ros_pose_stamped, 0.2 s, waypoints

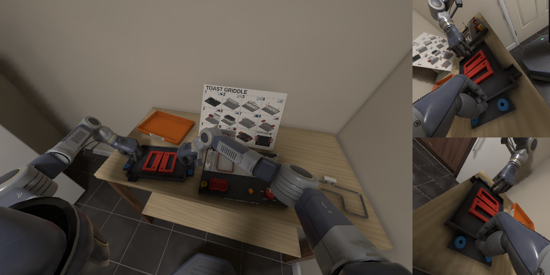R 504 202 24, 7 0 -100, -2 100 0, 1, tips 15 38 124, 20 53 126, 4 55 126, -12 57 122, -28 49 109. L 475 469 24, 7 0 -100, -19 98 -1, 1, tips 15 -38 124, 23 -53 126, 5 -55 126, -12 -57 122, -27 -50 109. Base. Camera 115 21 628, 69 15 -71, 21 -98 0
right_pose: {position: {x: 0.5041, y: 0.2023, z: 0.0242}, orientation: {x: -0.012, y: 0.999, z: 0.000, w: 0.036}}
right_gripper: {position: 0.0011}
right_thumb: {thumb_x: 0.0146, thumb_y: 0.0382, thumb_z: 0.1240}
right_index: {index_x: 0.0195, index_y: 0.0533, index_z: 0.1260}
right_middle: {middle_x: 0.0037, middle_y: 0.0552, middle_z: 0.1257}
right_ring: {ring_x: -0.0123, ring_y: 0.0569, ring_z: 0.1221}
right_little: {little_x: -0.0275, little_y: 0.0492, little_z: 0.1089}
left_pose: {position: {x: 0.4748, y: 0.4689, z: 0.0241}, orientation: {x: -0.097, y: 0.995, z: -0.003, w: 0.034}}
left_gripper: {position: 0.0010}
left_thumb: {thumb_x: 0.0151, thumb_y: -0.0383, thumb_z: 0.1241}
left_index: {index_x: 0.0225, index_y: -0.0533, index_z: 0.1259}
left_middle: {middle_x: 0.0045, middle_y: -0.0554, middle_z: 0.1256}
left_ring: {ring_x: -0.0120, ring_y: -0.0567, ring_z: 0.1218}
left_little: {little_x: -0.0271, little_y: -0.0502, little_z: 0.1087}
base: {forward: 0.0000, left: 0.0000, turn_left: 0.000}

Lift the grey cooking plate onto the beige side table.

right_pose: {position: {x: 0.5046, y: 0.2011, z: 0.0220}, orientation: {x: -0.012, y: 0.999, z: 0.000, w: 0.036}}
right_gripper: {position: 0.0000}
right_thumb: {thumb_x: 0.0183, thumb_y: 0.0582, thumb_z: 0.1160}
right_index: {index_x: 0.0195, index_y: 0.0395, index_z: 0.1202}
right_middle: {middle_x: 0.0047, middle_y: 0.0471, middle_z: 0.1218}
right_ring: {ring_x: -0.0120, ring_y: 0.0537, ring_z: 0.1209}
left_pose: {position: {x: 0.4748, y: 0.4687, z: 0.0237}, orientation: {x: -0.098, y: 0.995, z: -0.002, w: 0.035}}
left_gripper: {position: 0.0000}
left_thumb: {thumb_x: 0.0169, thumb_y: -0.0582, thumb_z: 0.1162}
left_index: {index_x: 0.0202, index_y: -0.0395, index_z: 0.1200}
left_middle: {middle_x: 0.0047, middle_y: -0.0486, middle_z: 0.1224}
left_ring: {ring_x: -0.0117, ring_y: -0.0531, ring_z: 0.1206}
base: {forward: -0.0001, left: -0.0001, turn_left: 0.000}
